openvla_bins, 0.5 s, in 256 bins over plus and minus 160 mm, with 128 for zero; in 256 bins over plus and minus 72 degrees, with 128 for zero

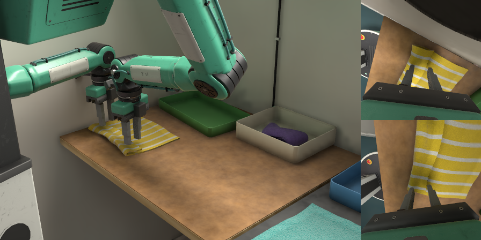R -139 51 1360, 2 92 40, 56 -34 76, 34. L -232 -3 1482, 4 91 41, 55 -36 75, 34. Base. Camera 639, -2 -91 -41

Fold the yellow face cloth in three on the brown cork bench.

129 132 130 128 128 128 78 129 132 131 128 128 128 78 128 128 128
